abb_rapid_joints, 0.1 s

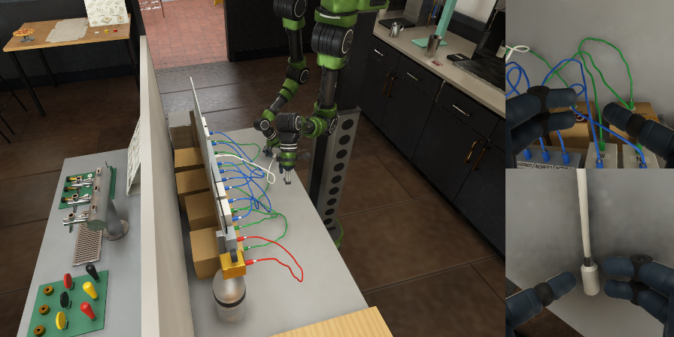R joints -29 -20 81 32 -87 53, 176 -108 10, -4 -7 -100, 85 -52 0, 22, tips 0 -20 130, 12 19 130, -12 19 130. L joints 38 -11 135 -18 -99 -146, 310 417 351, 0 -18 -98, 20 96 -18, 23, tips 0 20 130, 12 -19 130, -12 -19 131. Torso joints 816. Base. Camera 658 1299 1229, -18 -73 -66, -97 26 -2
T_ROB_R: MoveAbsJ [-29.2,-19.9,80.7,31.9,-87.0,52.9], vmax, fine, tool0;
T_ROB_R: g_MoveTo 22.5;
T_ROB_R: Set_thumb [0.0,-20.2,129.6];
T_ROB_R: Set_index [11.5,19.3,130.4];
T_ROB_R: Set_middle [-11.5,19.4,130.3];
T_ROB_L: MoveAbsJ [38.0,-10.6,134.7,-17.7,-99.1,-145.6], vmax, fine, tool0;
T_ROB_L: g_MoveTo 22.5;
T_ROB_L: Set_thumb [0.0,20.4,129.7];
T_ROB_L: Set_index [11.5,-19.2,130.4];
T_ROB_L: Set_middle [-11.5,-19.2,130.5];
Set_torso [816.1];
Set_base [0.0,0.0,0.0];

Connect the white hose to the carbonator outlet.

T_ROB_R: MoveAbsJ [-29.2,-18.8,77.6,32.0,-85.2,51.8], vmax, fine, tool0;
T_ROB_R: g_MoveTo 22.4;
T_ROB_R: Set_thumb [0.0,-20.9,129.4];
T_ROB_R: Set_index [11.5,19.5,130.4];
T_ROB_R: Set_middle [-11.5,19.1,130.3];
T_ROB_L: g_MoveTo 22.4;
T_ROB_L: Set_thumb [0.0,20.6,129.6];
T_ROB_L: Set_index [11.5,-19.5,130.4];
T_ROB_L: Set_middle [-11.5,-19.0,130.4];
Set_base [-0.1,0.0,0.0];
